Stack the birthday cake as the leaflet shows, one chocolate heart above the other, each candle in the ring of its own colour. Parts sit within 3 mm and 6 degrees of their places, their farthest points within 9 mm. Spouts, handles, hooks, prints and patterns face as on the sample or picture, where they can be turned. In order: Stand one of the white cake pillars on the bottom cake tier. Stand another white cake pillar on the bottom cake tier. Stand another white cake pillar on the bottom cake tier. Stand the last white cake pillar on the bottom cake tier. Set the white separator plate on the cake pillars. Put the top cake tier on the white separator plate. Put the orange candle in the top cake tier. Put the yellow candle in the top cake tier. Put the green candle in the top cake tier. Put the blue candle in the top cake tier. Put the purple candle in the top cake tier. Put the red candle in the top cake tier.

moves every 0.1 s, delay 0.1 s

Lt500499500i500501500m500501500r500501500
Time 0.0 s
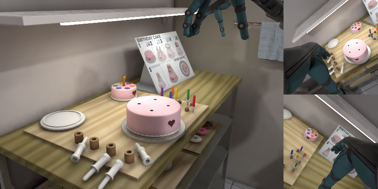C520 R571530522500600500415500553096t515488623i521606624m504606625r487607622e669516543 L542515396500600500584500446096t515512623i521394624m504394625r487393622e603501309

L498504500501499501500t500489501i500512501m500512500r500512500
L496509500503497503500i500513501
L492520500506493507500t500485501i500514501m500512500r500512500
L488531502509490510500t500487500i500512500m500512500r500512500
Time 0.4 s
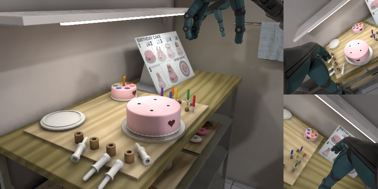C520 R570530522500600500415500553096t515488623i521606624m504606625r487607622e669516543 L540519396495600504586507450079t515500624i521408625m504406625r487405622e602511309

L484541503511487512500t500487500i500512500m500512500r500512500
L480547502513484513500t500489500i500510500m500512500r500512500
L478550501513483512500t500494500i500501500m500501500r500506500
L478552501513483509500t501483498i500507499m500504499r500504500e525552508
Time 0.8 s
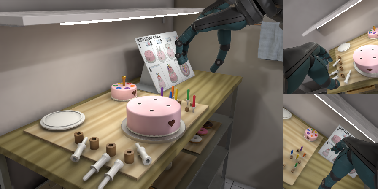C520 R571530522500600500415501553096t515488623i521606624m504606625r487607622e669516543 L531537398476595519592529472053t515487624i521420626m504418625r488419622e605547315

L477552502511483506500t500497500i500504500m500502500r500502500
L476552502509483503500t501486498i500512499m500508499
L475551504506483499500t499507500i500498500m500502500
L474551505504483495500t499506500
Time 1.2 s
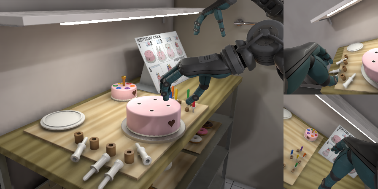C520 R571530522500600500415501553096t515488623i521606624m504606625r487607622e669516543 L520561399467591524594534502039t515478623i521426625m504423625r488420622e610560320

L473550505502483492500t499509501
L473550505500483489500
L475547505498484488500
L477542505496485488500
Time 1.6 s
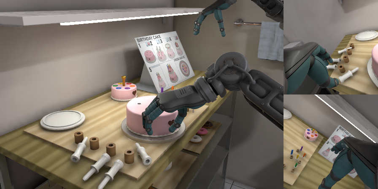C520 R571530522500600500415500553096t515488623i521606624m504606625r487607622e669516543 L509581401477596517595519525049t515485624i521421625m504421625r488420622e604567332

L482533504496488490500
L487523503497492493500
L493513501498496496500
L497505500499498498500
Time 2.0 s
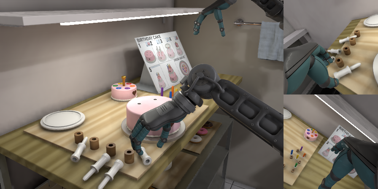C520 R571530522500600500415500553096t515488623i521606624m504606625r487607622e669516543 L505590402484598511593511534049t515485624i521421625m504421625r488420622e599569343

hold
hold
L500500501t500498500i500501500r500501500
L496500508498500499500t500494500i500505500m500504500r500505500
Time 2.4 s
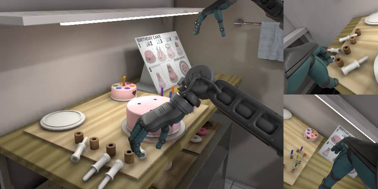C520 R571530522500600500415501553096t515488623i521606624m504606625r487607622e669516543 L504590402485598510593511535048t515484624i521422625m504421625r488421622e599569343

L491500517496500498500
L487499527494499498500t500495500i500504500m500504500r500505500
L485499533494499497500t500496500i500504500m500504500r500505500
L484499535493499497500i500504500m500504500
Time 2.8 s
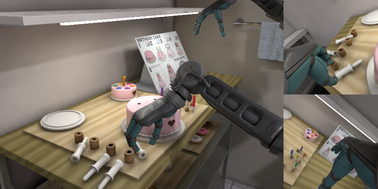C520 R571530522500600500415500553096t515488623i521606624m504606625r487607622e669516543 L500590411488599503593510535037t515479624i521427625m504426625r488427622e592568356

L485499532493499497500t500501500i500499500m500499500
L489504523495500498500t501492499i500504500m500502500
L494509513t500499500i500501500
L498514504499500500500t501492499i500505500
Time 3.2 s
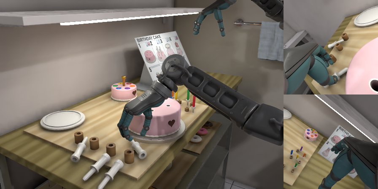C520 R570530522500600500415500553096t515488623i521606624m504606625r487607622e669516543 L495591421491600496593509535030t515474624i521430625m504428625r488429622e587565369

L500516501t500503500i500500501
L501516499500499500500i500499500
L502513499500498500500
L504508499500494501500
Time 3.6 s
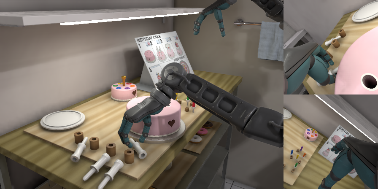C520 R571530522500600500415500553096t515488623i521606624m504606625r487607622e669516543 L495598421491600496593510536032t515476624i521430625m504429625r488429622e588567370

L506503499500490501500e500500504
L508501499500488500500
L508500498500488500500
L508500498500488500500
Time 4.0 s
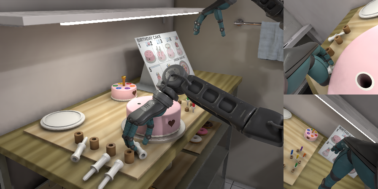C520 R570530522500600500415500553096t515488623i521606624m504606625r487607622e669516543 L498599420491599494586510550032t515477624i521430625m504429625r488429622e589567372

L508500497501490501500
L507500494503495502500
L507500490504501503500
L506500487505504503500
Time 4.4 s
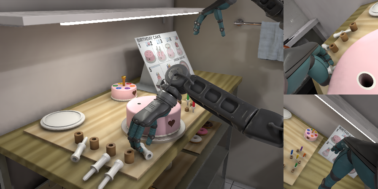C520 R571530522500600500415500553096t515488623i521606624m504606625r487607622e669516543 L501599418489599497582510557032t515477624i521430625m504429625r488429622e591569370

L506500487506505503500
L505500489505504503500
L504500492504503503500
L502500495502502502500
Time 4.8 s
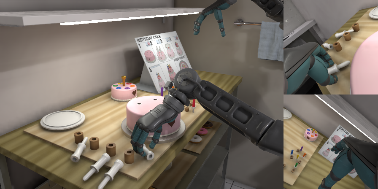C520 R571530522500600500415501553096t515488623i521606624m504606625r487607622e669516543 L503598414484599506584511553032t515477624i521430625m504429625r488429622e595572360

hold
hold
hold
L500501497500503501500
L500501494501505502500
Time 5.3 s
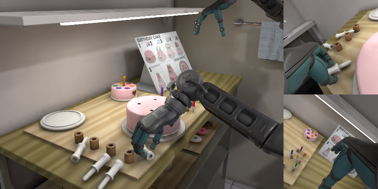C520 R571530522500600500415500553096t515488623i521606624m504606625r487607622e669516543 L503598413484599506585511552032t515477624i521430625m504429625r488429622e595572358

L502501491500504502500
L503502491m500499501
L502501494
hold
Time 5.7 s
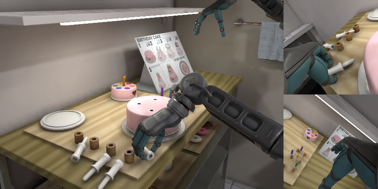C520 R571530522500600500415501553096t515488623i521606624m504606625r487607622e669516543 L504599410482598507587513548032t515477624i521430625m504429625r488429622e597573354

hold
hold
Lt500496500i500504500m500506499r500505500
hold
Li500504500m500505500r500505500
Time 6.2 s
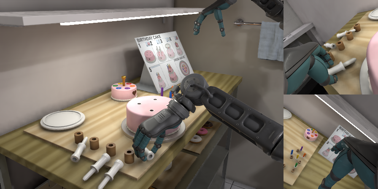C520 R571530522500600500415500553096t515488623i521606624m504606625r487607622e669516543 L504599410482598507587513548025t515474624i521433625m504435625r488433622e597573354

Lt500497500i500504500m500504500r500505500
Lt500497500i500504500m500504500r500505500
Li500504500m500505500r500505500
Lt500497500i500505500m500505500r500505500
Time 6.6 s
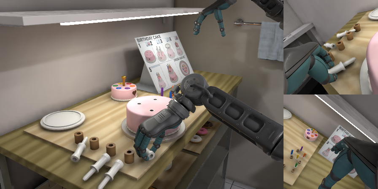C520 R571530522500600500415500553096t515488623i521606624m504606625r487607622e669516543 L504599410482598507587513548019t515472624i521437625m504438625r488438622e597573354

Lt500502500i500504500m500499500r500505500
Li500505500r500505500
Lt500497499i500501499m500502499
Lt500488498i500505498m500505499
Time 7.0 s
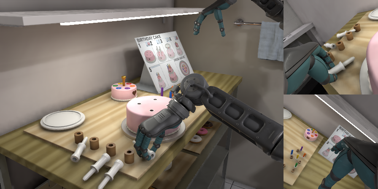C520 R571530522500600500415500553096t515488623i521606624m504606625r487607622e669516543 L504599410482598507587513548018t515473624i521441625m504439625r488444622e597573354

Lt501484496i500506497m500507498
Lt501488497m500504499
Lt501487496i499507497m500505498
Li499507498
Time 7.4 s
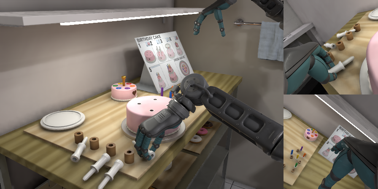C520 R571530522500600500415500553096t515488623i521606624m504606625r487607622e669516543 L504599410482598507587513548015t516470624i521440625m504440625r488444622e597573354

Lt500488497
Li500508498
hold
hold
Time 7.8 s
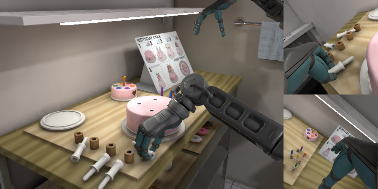C520 R571530522500600500415500553096t515488623i521606624m504606625r487607622e669516543 L504599410482598507587513548015t516470624i521441625m504440625r488444622e597573354

L500496500
L500490501
L500478503498501501500
L501468506496503501500
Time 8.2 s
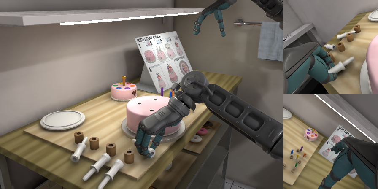C520 R571530522500600500415501553096t515488623i521606624m504606625r487607622e669516543 L504595410482598506587513547015t515470624i521441625m504440625r488444622e596572354

L501457511493505502500e484485505
L502452516489508502500
L503455521485510503500
L505463525482513504500
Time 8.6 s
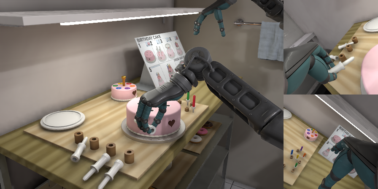C520 R570530522500600500415500553096t515488623i521606624m504606625r487607622e669516543 L505575417478597491591524532015t515470624i521441625m504440625r488444622e589565358

L506474529479515505500
L506482531477516506500
L506488532477516506500
L507490532477516505500
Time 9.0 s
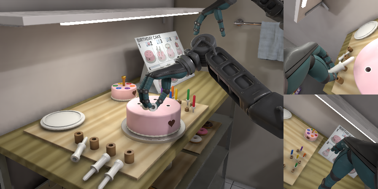C520 R571530522500600500415500553096t515488623i521606624m504606625r487607622e669516543 L507567428467589469593536505015t515470624i521441625m504440625r488444622e584560365

L507491532477516505500
L506492531477516506500
L506493531477516506500
L507494530477516506500e493489512
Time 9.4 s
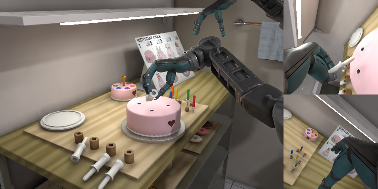C520 R571530522500600500415500553096t515488623i521606624m504606625r487607622e669516543 L509563440451572451587540471015t515470624i521441625m504440625r488444622e582557372

L507494530477516505500
L507495529477516505500
L507496530477517505500
L507497529477517506500t500486496m501506497
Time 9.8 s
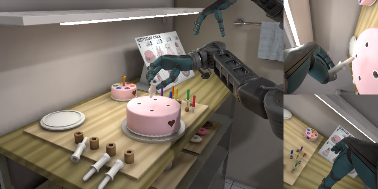C520 R571530522500600500415500553096t515488623i521606624m504606625r487607622e669516543 L511560454432546444572529436015t515470624i521441625m504440625r488444622e579553376

L506498528477516506500
L506500528478516505500
L506502527479515505500t501485496m500506498
L506504524480514505500t501484495i499508497
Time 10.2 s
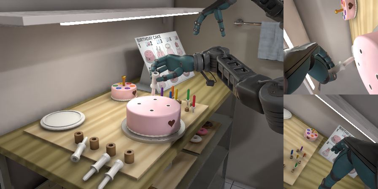C520 R571530522500600500415500553096t515488623i521606624m504606625r487607622e669516543 L513559464418525448556512418015t515470624i521441625m505440625r488444622e578551380

L504505518485511504500i499509497
L503504512490507502500t501484495m500507497
L501502505495503501500t501483495
hold
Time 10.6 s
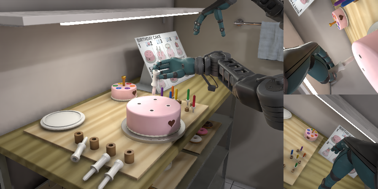C520 R571530522500600500415500553096t515488623i521606624m504606625r487607622e669516543 L514560470412513455546500411014t515470624i520440625m504440625r488444622e578550381

Li500510496
hold
L500501500500500499500
L500501501497500498500
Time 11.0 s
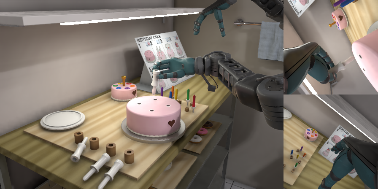C520 R571530522500600500415500553096t515488623i521606624m504606625r487607622e669516543 L514560470412514455546500411014t515470624i521441625m504440625r488444622e578550381

L500502501494500496500e497493503
L500503501492500494500
L500505501492500493500
L500507501495500495500
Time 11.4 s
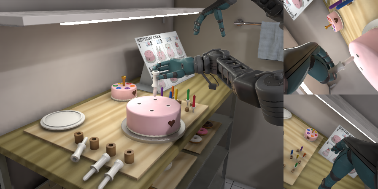C520 R571530522500600500415500553096t515488623i521606624m504606625r487607622e669516543 L514562470413516453545486412014t515470624i521441625m504440625r488444622e577548382

L500508500
L500511499
L500513499
L500515500
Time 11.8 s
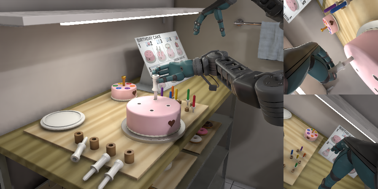C520 R571530522500600500415500553096t515488623i521606624m504606625r487607622e669516543 L514566470413516453545485412014t515470624i521441625m504440625r488444622e578549383

L501517500
L501520500t502482494m500507497r500501499
L501520499
L501517499
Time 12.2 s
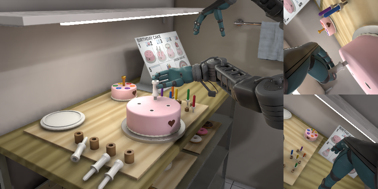C520 R570530522500600500415500553096t515488623i521606624m504606625r487607622e669516543 L514572470413516453545486412014t515470624i521441625m504440625r487444621e579551383

L501513499
L501508500
hold
hold
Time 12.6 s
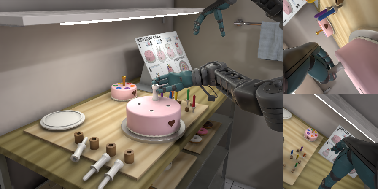C520 R570530522500600500415500553096t515488623i521606624m504606625r487607622e669516543 L514575470413516453545486412014t515470624i521441625m504440625r487444621e580552383

hold
R503505497500497502500t500505501i500495501m500494500r500494500 Lt502486496i500507498m500505498
R506510492501494505500t500512501i500488501m500488500r500488500 L501502500t501495499i500502499m500502499
R510519486502490508500i500486501m500488500r500488500 L501501500t500501500i500499500m500499500r500499500
R513525480503486512500t500513500i500488500m500488500r500488500 L501500500t500503500i500497500m500497500r500496500
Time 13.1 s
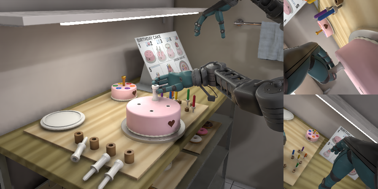C520 R572533520495600501413496549086t515496624i521597626m504598625r488598622e673520546 L514575470413516453545486412016t515471624i521440625m504440625r487444621e579552384

R517532476503482514500t500512500i500489500m500488500r500488500 L503498501t500505500i500495500m500495500r500495500
R519534474504479516500t500513500i500489500m500488500r500488500 L507495503t500516500i500482500m500482500r499477500
R519536473504478517500t500505500i500499500m500499500r500494500 L510489505t500514500i500483500m500485500r500481500
R519536473504479517500t501515499i500493500m500497500r500495500 L510483504t500510500m500487500r501486500
